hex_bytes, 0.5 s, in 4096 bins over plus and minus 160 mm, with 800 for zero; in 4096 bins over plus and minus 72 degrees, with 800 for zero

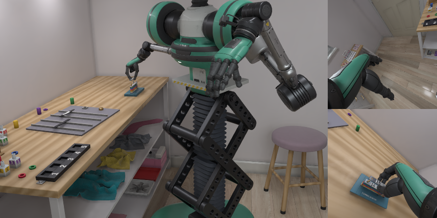R -212 474 2094, -3 100 1, -97 -3 24, 9, tips 15 35 124, 24 59 126, 6 59 125, -10 43 56, -22 42 51. L 158 243 916, 0 100 0, 79 0 62, 96, tips 15 12 123, 21 -106 124, 4 -106 125, -13 -107 122, -28 -104 102. Base. Camera 576, -1 31 95, 100 4 0

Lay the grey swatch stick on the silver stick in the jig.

8018008BF800800800FFF800800800800800800800800800800800800800800800800800800800800800000800800800800800800800800800800800800800800800800800800
